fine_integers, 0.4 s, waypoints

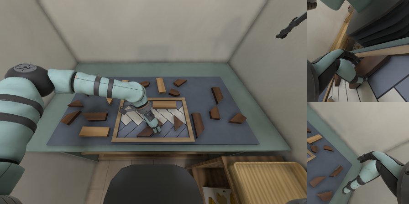R 442 -383 386, 0 0 -100, 100 0 0, 81, tips 13 -10 103, 20 89 104, 5 90 105. L 345 6 35, 2 -2 -100, 71 71 0, 39, tips 12 -12 104, 20 -64 105, 5 -64 105. Base. Head 0 45. Camera 153 -2 512, 59 0 -81, 0 -100 0
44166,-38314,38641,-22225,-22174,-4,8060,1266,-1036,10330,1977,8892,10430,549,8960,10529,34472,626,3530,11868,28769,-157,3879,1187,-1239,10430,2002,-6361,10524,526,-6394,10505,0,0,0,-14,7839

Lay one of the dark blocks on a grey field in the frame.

44152,-38295,38651,-22224,-22174,-4,8060,1258,-1031,10331,1984,8897,10429,555,8961,10529,34275,736,3296,11861,28760,-151,2424,1486,-3539,9930,1900,-5223,10321,455,-5232,10190,3,-9,-2,-17,7830
